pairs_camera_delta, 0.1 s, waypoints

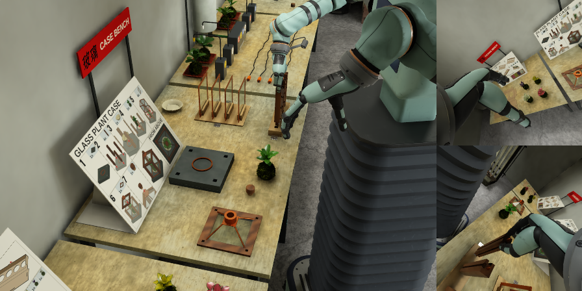R 208 -196 1595, 3 80 61, -28 59 -76, 5, tips 13 28 104, 14 54 105, 6 37 53. L 166 -30 803, 2 79 61, 100 -7 5, 81, tips 13 10 103, 18 -89 104, 3 -89 105. Base. Camera 1007, -2 -79 -61

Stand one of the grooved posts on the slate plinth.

R: position x=-3 y=-9 z=-9 grip=-5 thumb thumb_x=+2 thumb_y=+13 thumb_z=-4 index index_x=+1 index_y=-14 index_z=-4 middle middle_x=+0 middle_y=+1 middle_z=-1 | L: position x=+0 y=+0 z=+0 rotation rx=-0.2 ry=+0.0 rz=+0.0 | base forward=+0 left=+0 turn_left=+0.0
